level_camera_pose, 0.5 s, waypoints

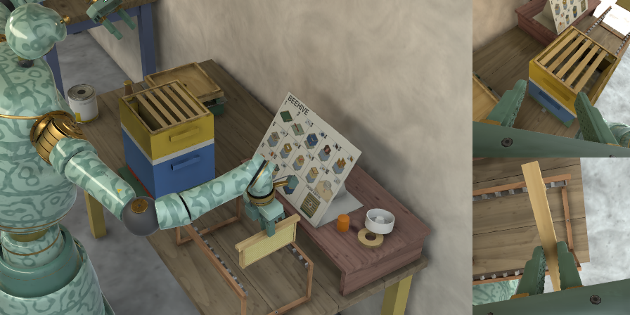R 81 1369 1373, 14 99 8, 57 -2 -82, 16. L -350 1206 2091, 67 64 -38, -49 0 -87, 62. Base. Camera 1664, 0 64 77, 100 0 0
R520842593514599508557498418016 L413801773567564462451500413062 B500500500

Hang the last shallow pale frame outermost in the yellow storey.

R494822629508599514587500450000
